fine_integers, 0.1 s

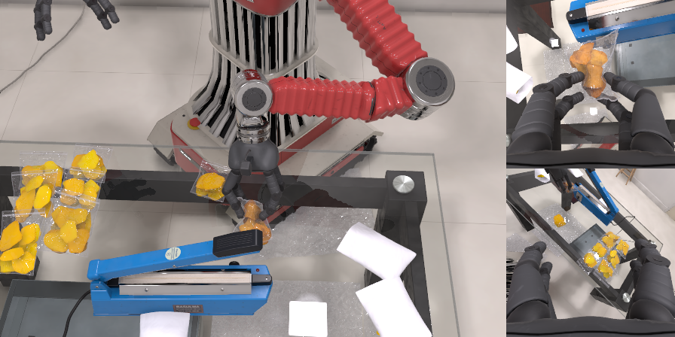R 504 2 308, 24 75 -62, 94 -4 33, 126, tips 18 -74 147, 18 74 147, -18 74 147, -18 -74 147. L 446 463 100, 28 34 -90, 62 -78 -10, 27, tips 19 26 147, 18 -17 146, -18 -18 146, -18 17 146. Camera 956 1053 1192, -41 -48 -78, -74 67 -2
50432,174,30774,-16999,-18979,-11330,12610,1842,-7382,14668,1842,7363,14674,-1842,7363,14674,-1842,-7363,14674,44581,46284,10044,-26980,-9039,-5579,2676,1851,2576,14658,1842,-1700,14649,-1842,-1760,14642,-1842,1657,14645

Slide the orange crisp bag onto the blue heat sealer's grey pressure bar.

50415,191,30816,-16984,-18987,-11341,12610,1842,-7381,14668,1842,7362,14675,-1842,7362,14675,-1842,-7362,14674,47331,44964,10120,-26578,-8808,-5641,2359,1849,2368,14621,1842,-1531,14600,-1842,-1655,14639,-1842,1538,14621
